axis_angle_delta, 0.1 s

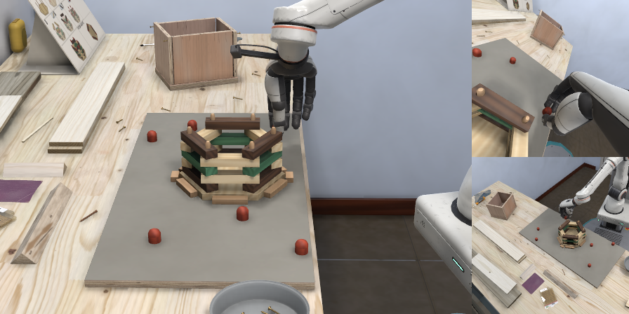R 428 -305 84, 1 -1 -100, -22 -98 1, 15, tips 21 47 176, 30 85 178, 6 83 177, -18 79 173, -39 82 155. Base. Camera 829 1246 736, -18 -89 -42, -98 20 -1

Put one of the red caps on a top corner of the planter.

position: 1.7 1.2 4.6; rotation: 0.01 0.02 1.00 1.0; gripper: 0.1; thumb: 0.2 0.4 -0.1; index: 0.0 -0.5 -0.1; middle: 0.0 0.1 0.0; ring: 0.0 0.0 0.0; little: 0.0 0.0 0.0
base: 0.0 0.0 0.0
